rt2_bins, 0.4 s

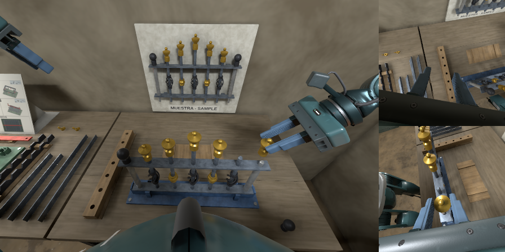R 344 -193 295, 4 70 -71, 100 -6 0, 32. L 487 375 424, 39 -18 -90, -45 -89 -1, 44. Base. Head 0 43. Camera 112 0 566, 73 0 -69, 0 -100 0

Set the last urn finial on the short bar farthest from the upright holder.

0 123 129 131 128 127 133 255 128 128 128 128 128 128 153 128 128 128 128 128
